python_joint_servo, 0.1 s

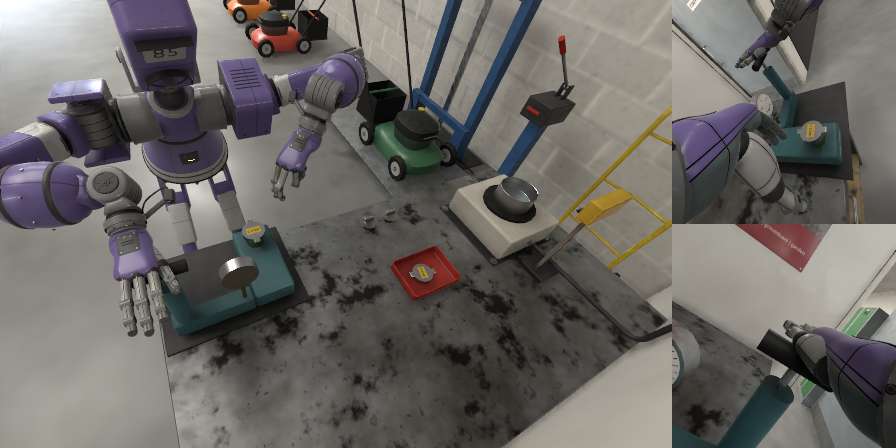R joints 132 50 -92 126 -144 77 -95, 576 -119 189, 47 4 -88, 88 -2 47, 28, tips 52 105 74, 27 144 97, 4 153 102, -17 145 97. L joints 11 106 44 126 123 -62 -11, 390 203 216, 0 0 -100, -55 84 0, 81, tips 15 1 125, 24 -94 126, 6 -94 126, -10 -40 66. Torso joints 357. Camera 931 -7 753, -54 36 -76, 44 89 10
right.servo_j([2.310, 0.869, -1.604, 2.198, -2.522, 1.341, -1.657])
right.gripper.move(0.028)
right.move_thumb(0.052, 0.105, 0.074)
right.move_index(0.027, 0.144, 0.097)
right.move_middle(0.004, 0.153, 0.102)
right.move_ring(-0.017, 0.145, 0.097)
left.servo_j([0.197, 1.856, 0.771, 2.194, 2.146, -1.090, -0.197])
left.gripper.move(0.081)
left.move_thumb(0.015, 0.001, 0.125)
left.move_index(0.024, -0.094, 0.126)
left.move_middle(0.006, -0.094, 0.126)
left.move_ring(-0.010, -0.040, 0.066)
torso.move(0.357)

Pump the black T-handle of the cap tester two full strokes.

right.servo_j([2.249, 0.855, -1.657, 2.199, -2.622, 1.342, -1.635])
right.gripper.move(0.031)
right.move_thumb(0.059, 0.101, 0.075)
right.move_index(0.027, 0.144, 0.096)
right.move_ring(-0.018, 0.145, 0.097)
left.servo_j([0.190, 1.867, 0.771, 2.184, 2.151, -1.085, -0.203])
left.gripper.move(0.080)
left.move_index(0.024, -0.095, 0.126)
left.move_middle(0.006, -0.095, 0.126)
left.move_ring(-0.010, -0.041, 0.066)
torso.move(0.356)
